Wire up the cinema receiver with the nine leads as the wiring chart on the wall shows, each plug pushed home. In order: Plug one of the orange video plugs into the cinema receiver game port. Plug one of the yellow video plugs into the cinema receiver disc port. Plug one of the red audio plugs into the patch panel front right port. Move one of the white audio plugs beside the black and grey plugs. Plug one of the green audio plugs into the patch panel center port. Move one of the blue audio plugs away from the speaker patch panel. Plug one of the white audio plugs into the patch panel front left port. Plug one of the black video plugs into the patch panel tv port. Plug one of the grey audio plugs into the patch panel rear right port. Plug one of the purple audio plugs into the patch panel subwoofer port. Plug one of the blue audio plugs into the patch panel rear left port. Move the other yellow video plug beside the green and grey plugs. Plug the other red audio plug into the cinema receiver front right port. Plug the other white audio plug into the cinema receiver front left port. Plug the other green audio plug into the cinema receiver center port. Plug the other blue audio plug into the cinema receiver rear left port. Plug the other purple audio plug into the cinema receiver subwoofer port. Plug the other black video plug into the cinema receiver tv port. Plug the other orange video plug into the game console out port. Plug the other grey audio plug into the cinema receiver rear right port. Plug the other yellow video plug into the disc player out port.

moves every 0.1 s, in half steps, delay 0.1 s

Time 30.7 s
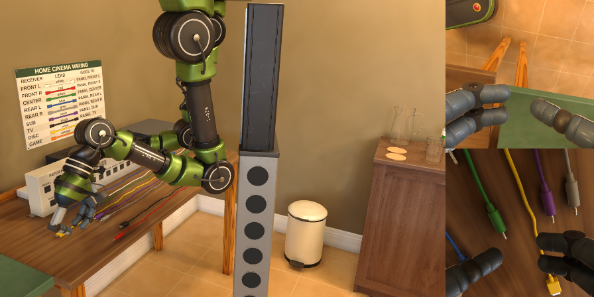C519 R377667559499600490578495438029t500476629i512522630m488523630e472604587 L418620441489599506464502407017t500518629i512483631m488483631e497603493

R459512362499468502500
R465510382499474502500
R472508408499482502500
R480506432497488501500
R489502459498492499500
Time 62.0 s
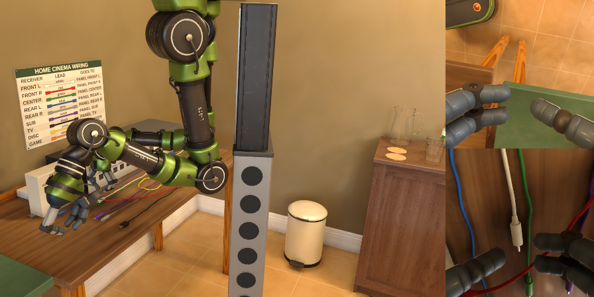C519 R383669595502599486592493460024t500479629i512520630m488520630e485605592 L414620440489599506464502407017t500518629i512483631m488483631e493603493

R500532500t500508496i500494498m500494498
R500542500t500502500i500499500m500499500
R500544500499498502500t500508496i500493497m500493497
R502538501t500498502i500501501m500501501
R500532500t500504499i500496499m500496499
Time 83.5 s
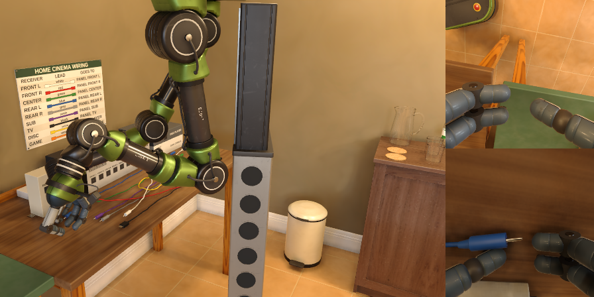C519 R356680556472596501483496402023t500479630i512519630m488520631e441593573 L414620440489599507464502407017t500518629i512483631m488483631e493603493

R513464497501486498500
R512466499502472496500
R510472503503456495500
R507476504501442494500
R508480506502434492500
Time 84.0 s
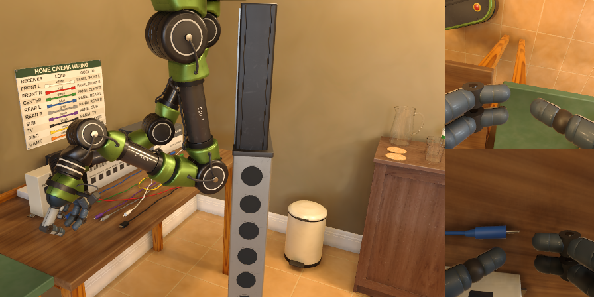C519 R359674555474597499495497400023t500479630i512519630m488520631e447596575 L414620440489599507464502407017t500518629i512483631m488483631e493603493

R509482509502428492500
R510484512502426492500
R509486513502426492500
R511490514504426493500
R510492516504426493500
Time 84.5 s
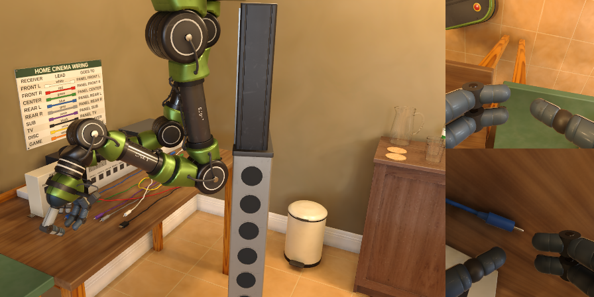C519 R360671556483598489541497409023t500479630i512519630m488520631e455600580 L414620440489599507464502407017t500518629i512483631m488483631e493603493

R510494516504428493500
R510494516502430492500
R510496516502438492500
R508496515501446494500
R509498513502458496500
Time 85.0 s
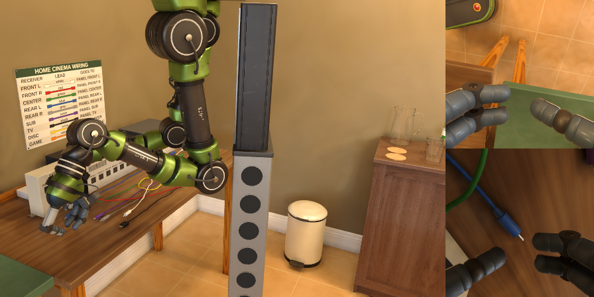C519 R362670558496599486579494439023t500479630i512519630m488520631e459602584 L414620440489599507464502407017t500518629i512483631m488483631e493603493

R508498511501468498500
R505498507
R503498504500490500500
hold
hold
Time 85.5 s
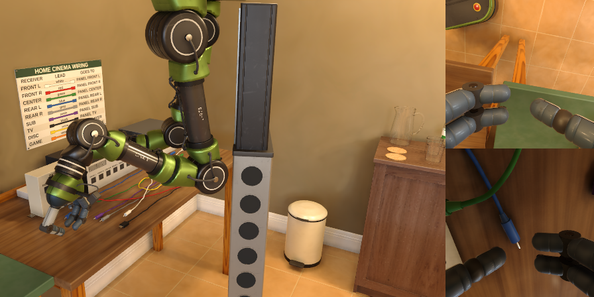C519 R364670560501599486590493456023t500479630i512519630m488520631e461602586 L414620440489599506464502407017t500518629i512483631m488483631e493603493

hold
hold
R499510506500482500500t500502499i500499500m500499500
R495524511500466500500t500508496i500495498m500494498
R494536513500456500500t500503498i500498499m500498499
R492542512500456500500t500508496i500494497m500493497
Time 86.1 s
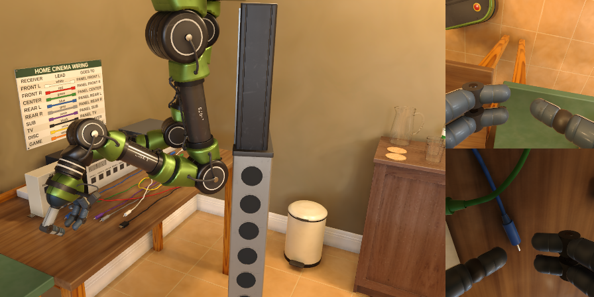C519 R363671561502599486593493464020t500481628i512518630m488519630e461602586 L414620440489599507464502407017t500518629i512483631m488483631e493603493

R496542509500468500500t500498502i500501501m500500501
R499538506500480500500
R501530503t500496503
R502522501i500501501
hold
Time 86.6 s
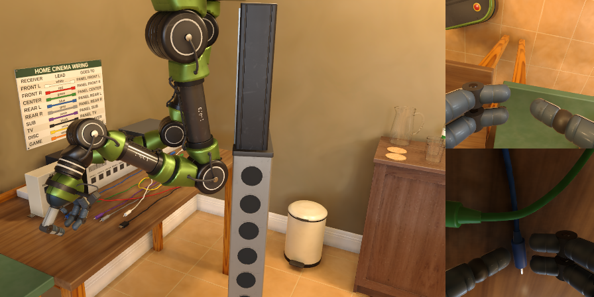C519 R362679562506599487598492484016t500483629i512517630m488516630e458602586 L414620440489599506464502407017t500518629i512483631m488483631e493603493

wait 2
Rt500498501
Rt500498502
hold
Rt500502502i500496500m500496500
R502506501t500503501i500495500m500495500
